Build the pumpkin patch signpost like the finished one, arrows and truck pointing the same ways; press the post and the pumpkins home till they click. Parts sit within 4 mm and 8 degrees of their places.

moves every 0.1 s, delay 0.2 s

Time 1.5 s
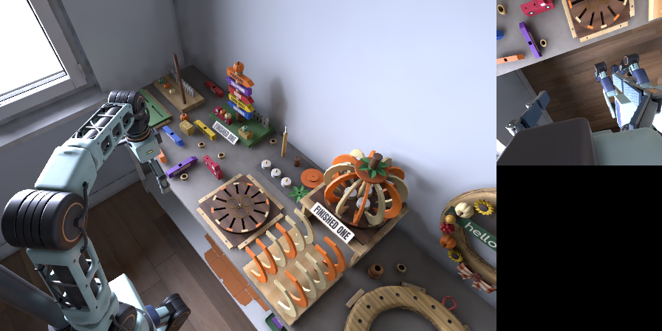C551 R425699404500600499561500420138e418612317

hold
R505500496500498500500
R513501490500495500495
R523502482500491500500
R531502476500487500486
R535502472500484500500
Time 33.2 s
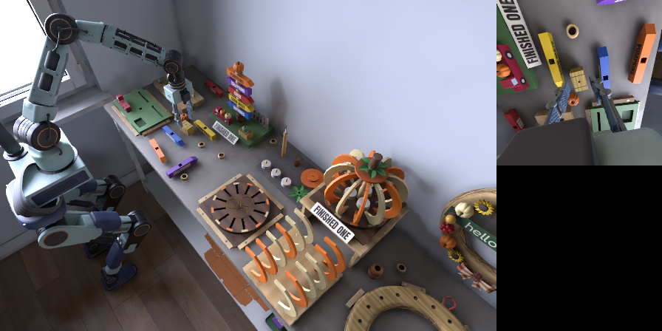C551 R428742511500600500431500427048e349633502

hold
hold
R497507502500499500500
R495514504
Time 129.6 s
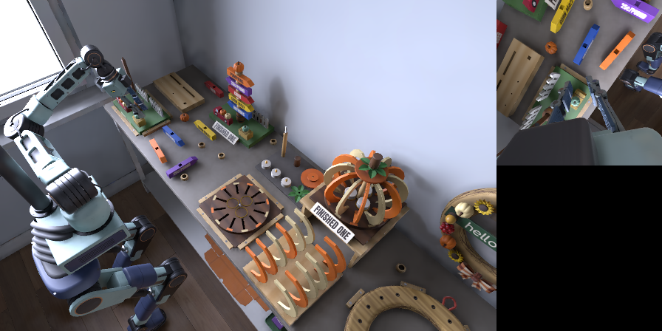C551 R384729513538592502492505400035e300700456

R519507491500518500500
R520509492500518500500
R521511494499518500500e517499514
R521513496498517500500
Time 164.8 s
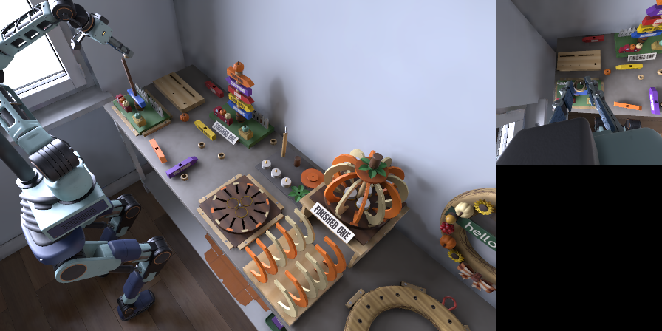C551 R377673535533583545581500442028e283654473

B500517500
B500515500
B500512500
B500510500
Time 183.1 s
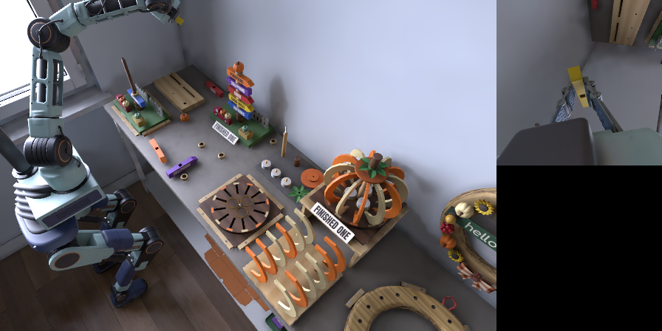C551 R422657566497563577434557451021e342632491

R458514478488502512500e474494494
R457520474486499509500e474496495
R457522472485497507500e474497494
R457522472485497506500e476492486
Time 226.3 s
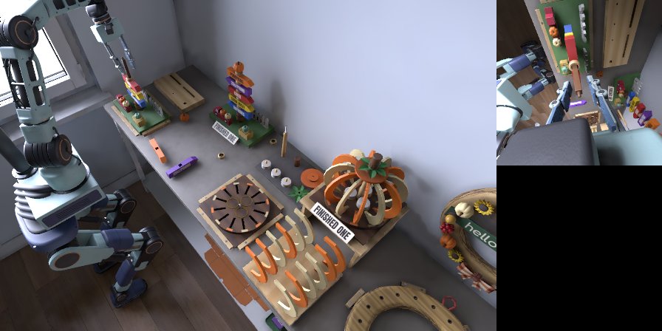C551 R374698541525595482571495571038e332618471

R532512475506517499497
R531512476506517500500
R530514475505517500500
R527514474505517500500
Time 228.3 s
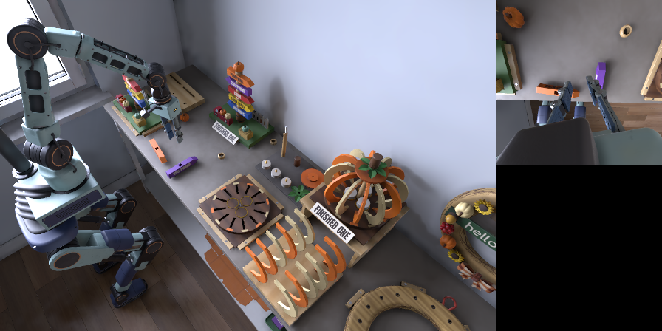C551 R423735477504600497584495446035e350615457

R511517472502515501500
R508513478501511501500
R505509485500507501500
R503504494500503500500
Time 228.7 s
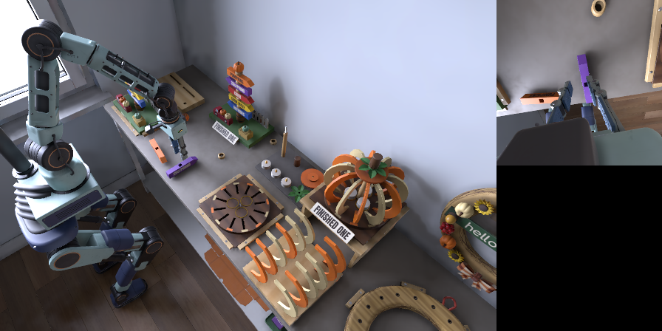C551 R429743464501600500568500427035e358618459

R501501499500501500500
R500500500
hold
hold
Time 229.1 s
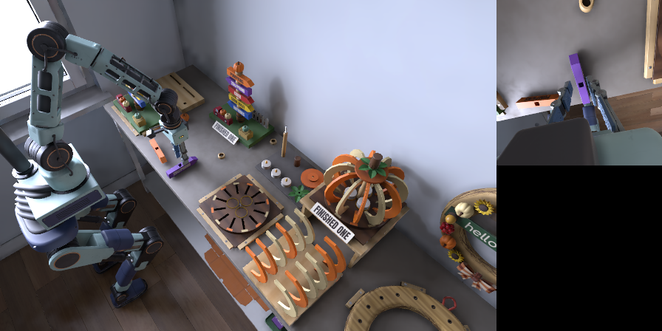C551 R430745461500600500565500424035e361619459

R497506497
R494513494
R494518494
R496520496
R497518498
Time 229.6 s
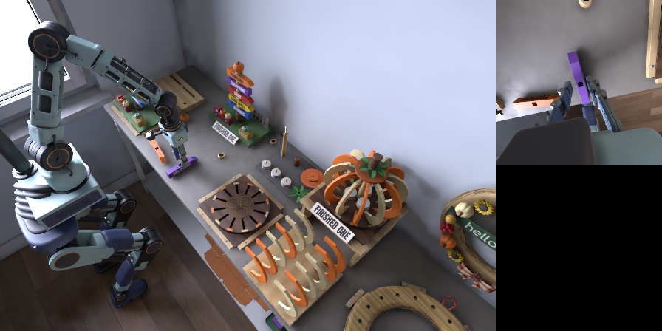C551 R428747460500600500565500424035e362619460

R499514499
R500508500
hold
hold
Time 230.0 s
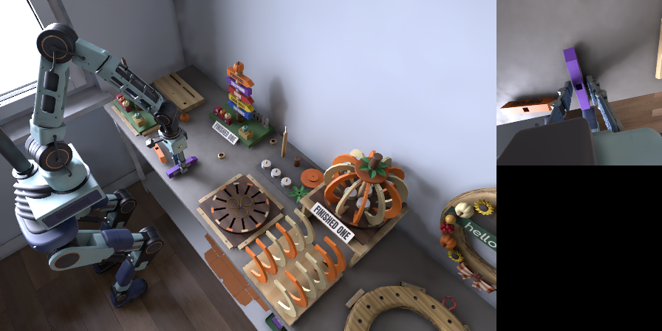C551 R427755459500600500565500424035e366622462

R500499500500500500474
hold
hold
hold
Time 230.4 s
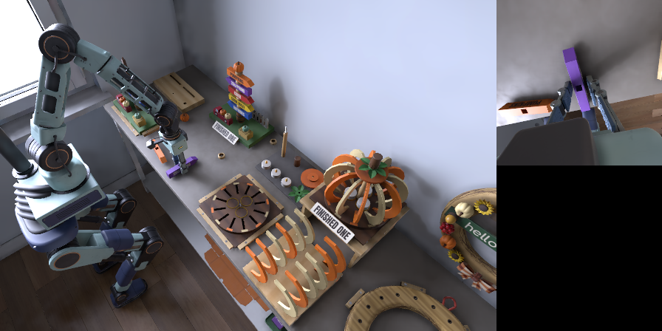C551 R427756459500600500565500424034e366622462

hold
hold
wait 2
R499490501
R498478502500499500500e484491495
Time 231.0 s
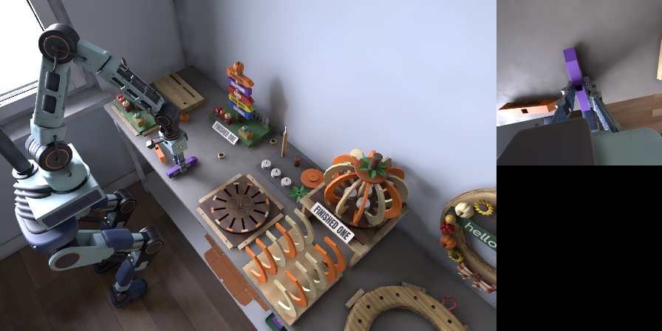C551 R427756459500600500565500424021e366622462

R491468508500494500500e474486490
R484463516500489500500
R477462523500486500500
R473464526499484500500
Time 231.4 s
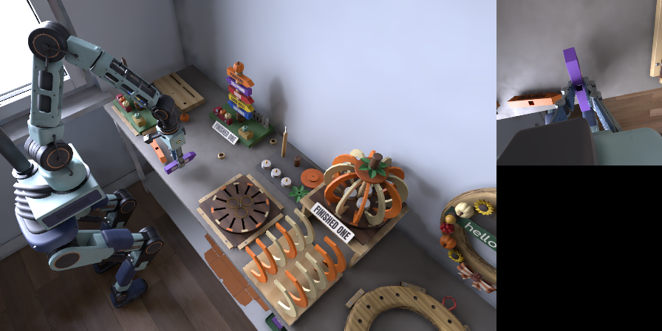C551 R426747460500600500568500426021e360618459

R472466527499483501500
R473466527500483501500
R473465527501483501500
R472464528500483501500
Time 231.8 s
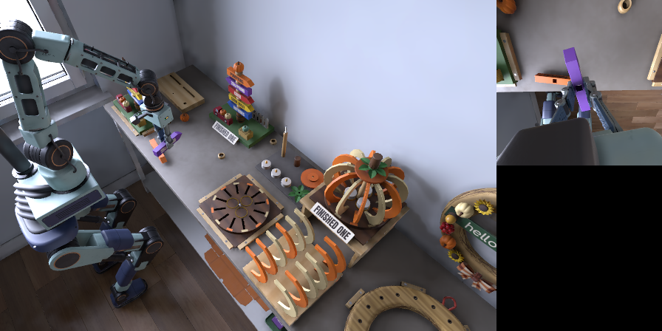C551 R414731471501600500583499445021e345611446

R472466527500483501500
R473466528500483501500
R473466528500483500500
R472466529500482500500
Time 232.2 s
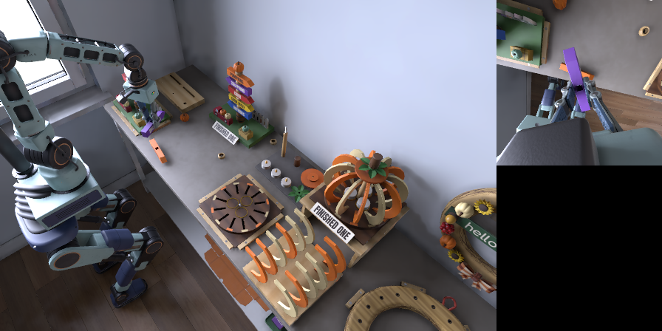C551 R402715484500600500595500468021e338609433

R473466529500482501500
R473466530501482501500
R473467531501482501500
R474468532500482501500
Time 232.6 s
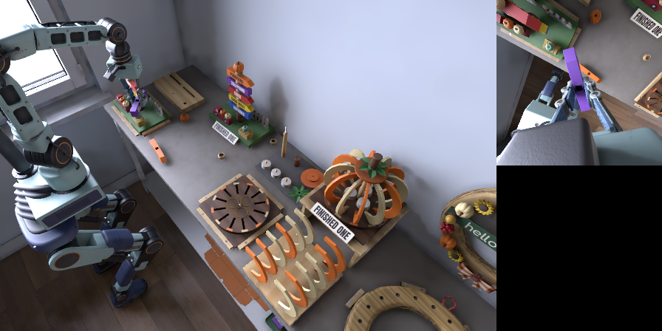C551 R390700496501600500600499495021e336609429

R476470534500482501500
R477472536500482500500
R479475537500482500500
R481478541500482500500
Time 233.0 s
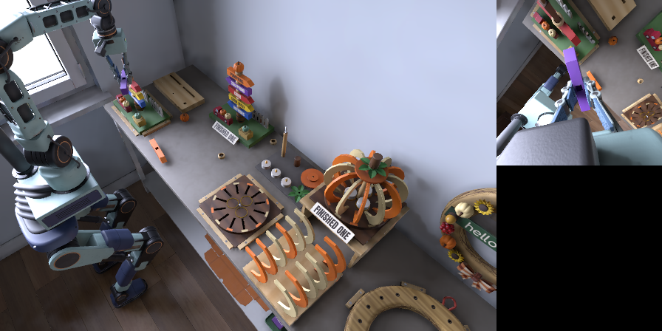C551 R379685511500600500597500522021e336609433

R487486545501482501500
R492493549501482500500
R496502547501484500500e499511545
R498508540501487500500
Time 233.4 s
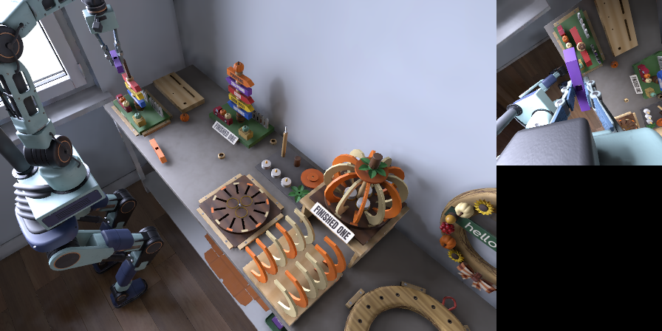C551 R370676529500600500587500549021e336611447

R499514523501493500500
R500516507
R500511499501500500500
R500507499
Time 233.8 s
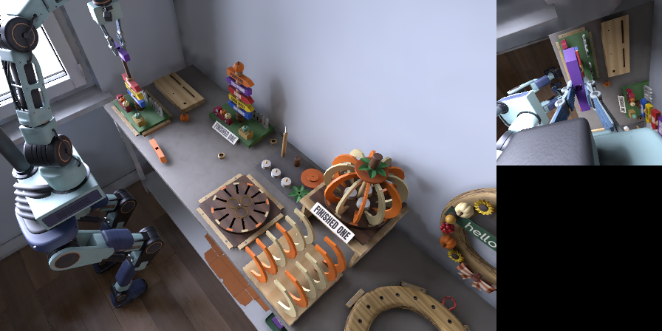C551 R369679545500600499577501564021e336615463

R500505500
R500504500
R500505500
R501505500
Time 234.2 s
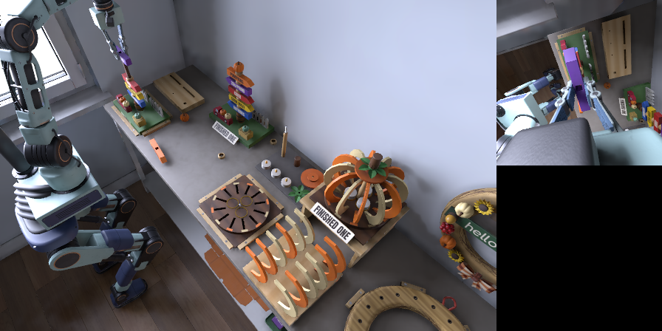C551 R369683545500600500577500564021e336615463

hold
hold
hold
R500508500
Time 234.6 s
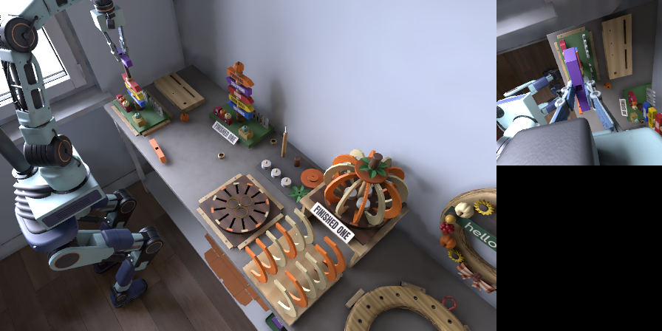C551 R369685545500600500577500564021e336615463

R500518500
R500528500
R500533500
R500532500
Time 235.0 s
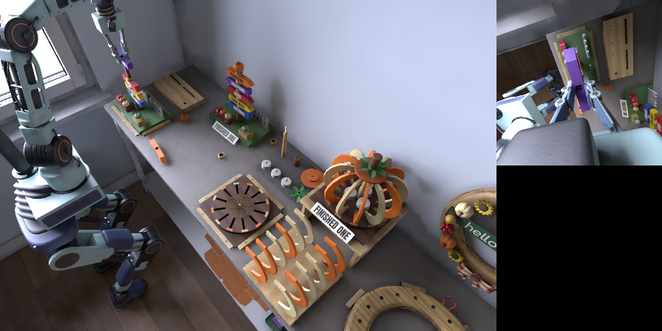C551 R369689545500600500577500564021e336615463

R500528500
R500520500
R500513500
R500506500
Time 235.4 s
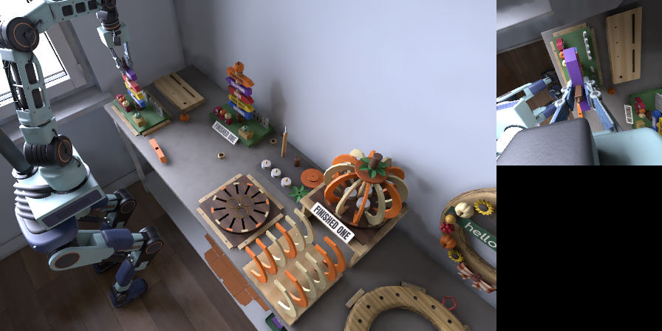C551 R369702545500600500577500564021e336616464

hold
hold
R500501500500500500510
hold
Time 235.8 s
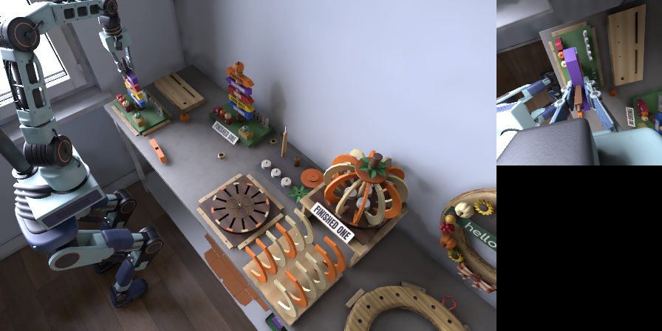C551 R369706545500600500577500564021e336616465

hold
hold
hold
hold
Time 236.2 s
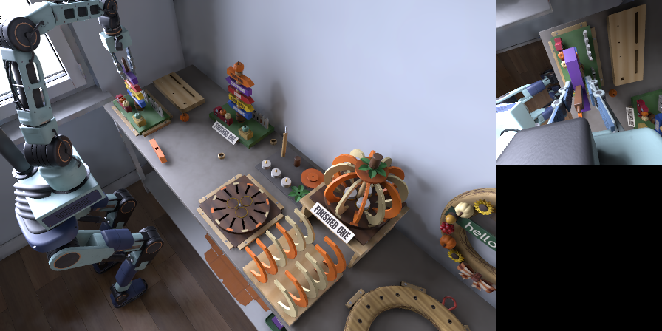C551 R369706545500600500577500564031e336616465

R500489500
R500477500
R503467497
R508465491
R519482478
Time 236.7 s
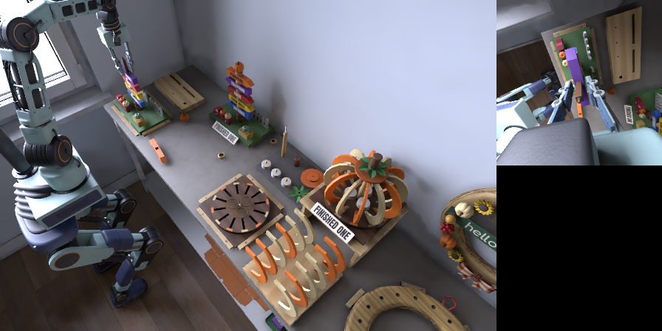C551 R369699545500600500577500564031e336616464

R528504467500500500503
R532516462
R532517462500500500504
R532517463
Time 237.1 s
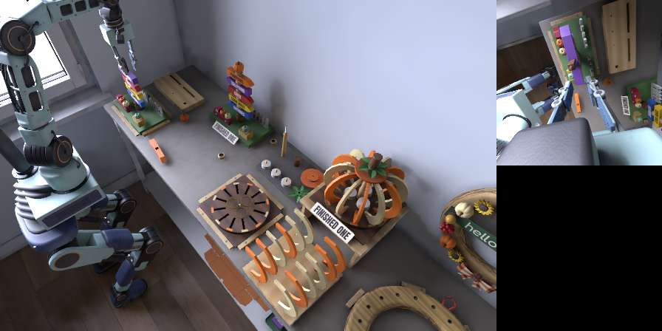C551 R378695534500600501577500564034e338613457

R533517463
R534518465
R535519467499500500504
R536520469
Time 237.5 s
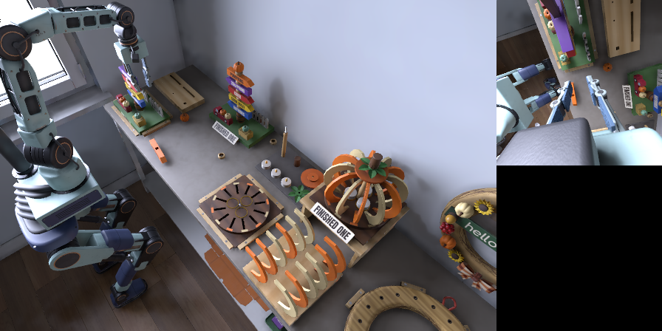C551 R393702518499600501577500564036e340611449

R537521471
R539522473500500499500e511505513
R540523474e513506517
R540524476
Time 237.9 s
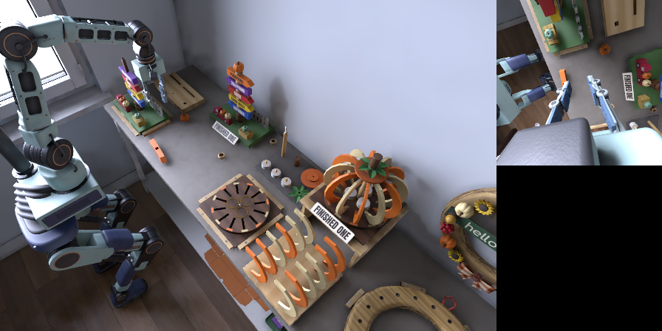C551 R409711504499600500577501564040e344612451

R541524477
R542525478
R542525479
R541525481
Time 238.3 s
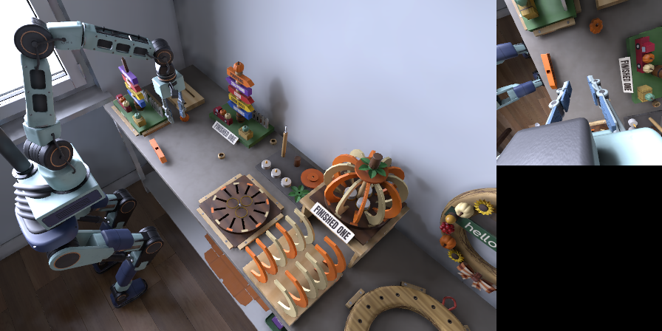C551 R427722493499600500577501564040e352616459

R542525482
R542525483
R542525483
R540524485
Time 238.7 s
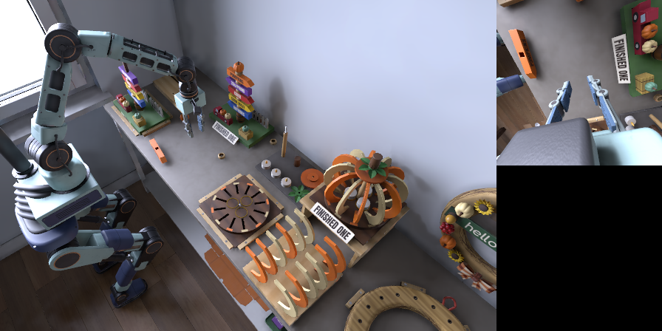C551 R445733485499600500577501564040e367623465

R537522487
R528517490
R518511493e512512503
R508504497500500498500
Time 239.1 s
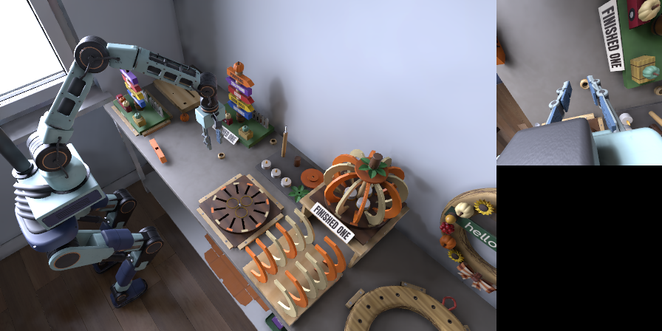C551 R462744478498600500576501564040e383634468

hold
hold
hold
hold
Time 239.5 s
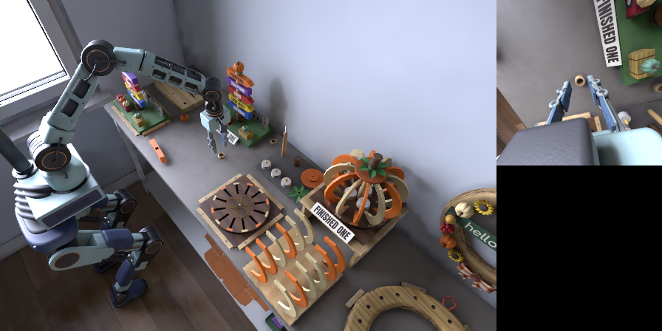C551 R466746477500600500576500564040e386638469

R502507498
R505514496
R505520495
R503520497
R501518498
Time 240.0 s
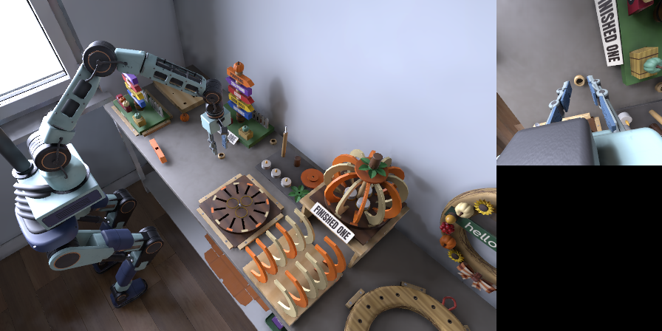C551 R467749476500600500576500564040e388639469

R500514499
R500507500
hold
hold
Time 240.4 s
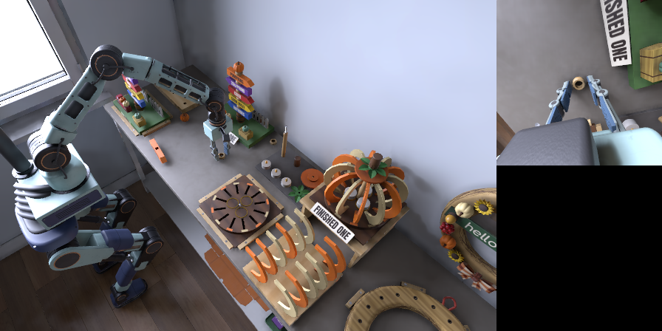C551 R467756475500600500576500564040e391642469

R500500500500500500476
hold
hold
hold
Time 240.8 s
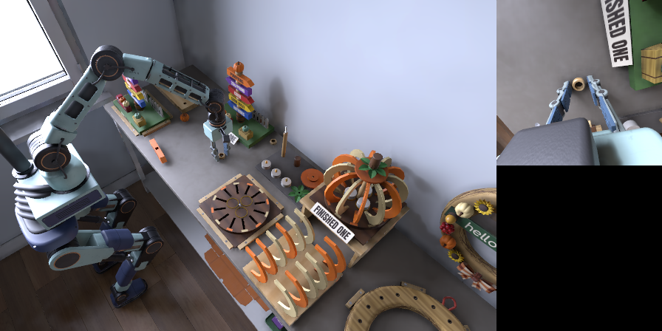C551 R467757475500600500576500564035e391642469

hold
hold
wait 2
R499489500
R497477502
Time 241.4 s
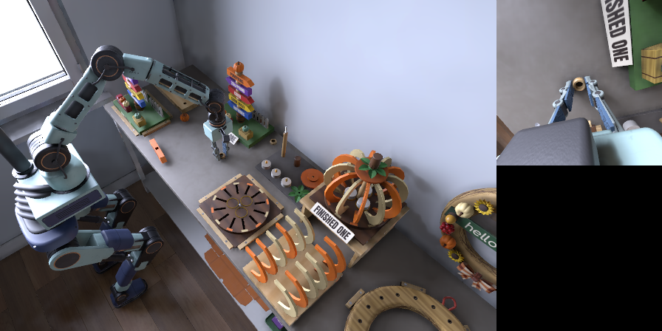C551 R467757475500600500576500564028e391642469

R487469509
R476468517
R467468523e467477504
R463471526e465478504
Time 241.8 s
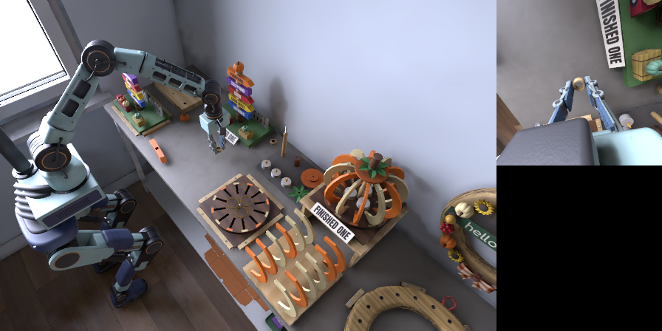C551 R463747478500600500576500564028e386637468

R461472528500500501500e466480501
R462473527
R461473527
R462473527
